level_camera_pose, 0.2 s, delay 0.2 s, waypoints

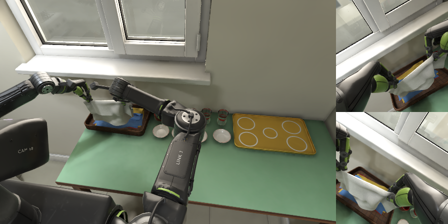R -232 635 699, -17 98 11, 9 -10 99, 0, tips 14 39 126, 23 50 126, 8 50 126, -10 43 56, -22 42 51. L -397 620 711, 23 97 4, -24 10 -97, 0, tips 14 -40 126, 26 -46 124, 6 -51 127, -10 -43 56, -22 -42 51. Base. Camera 819, -3 71 70, 100 5 0
R442659425483598511509490599000t500500500i500500500m500500500r500500500l500500500 L401655428523597504476510403000t500500500i500500500m500500500r500500500l500500500 B500500500

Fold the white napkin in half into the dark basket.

R442666425483598511509490599000t504531486i496487494m496485491r500499501 L401660428523597502477507403000t504468486i493511495m498516491l501501501
